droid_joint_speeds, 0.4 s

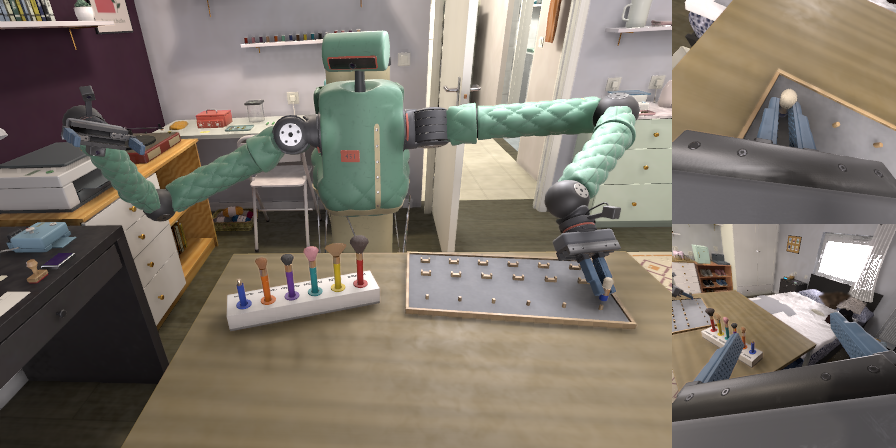R joints 18 64 25 112 111 -58 137, 666 -548 351, 74 67 -7, 64 -67 37, 110. L joints 115 72 -122 118 -139 52 73, 806 452 40, 79 8 -61, 11 -99 0, 13. Torso joints 452. Base. Camera 1467 -62 555, -89 -3 -46, -1 100 -5

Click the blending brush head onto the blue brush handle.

[0.00, 0.00, -0.01, 0.00, 0.00, 0.00, 0.00, 0.00, 0.16, -0.20, 0.03, 0.09, 0.17, 0.20, 0.10, 1.00, -0.001, 0.000, 0.000, 0.000]
